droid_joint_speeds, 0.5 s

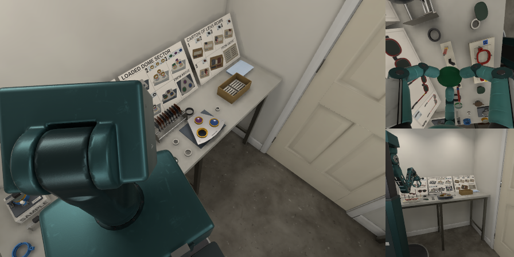R joints 7 19 132 -14 -111 -168, 445 -70 157, 2 1 -100, -87 49 -1, 43, tips 0 -30 137, 26 15 136, -25 15 136. Torso joints 714. Base. Camera -91 -41 965, 48 -30 -82, -51 -86 2

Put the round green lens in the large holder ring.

[0.63, 0.13, -0.24, 0.07, 0.11, -0.01, 0.81, 0.000, 0.000, 0.000, 0.000, 0.000, 0.000, 0.000, 0.000, 0.000, 0.000, 0.000, 0.000, 0.000]
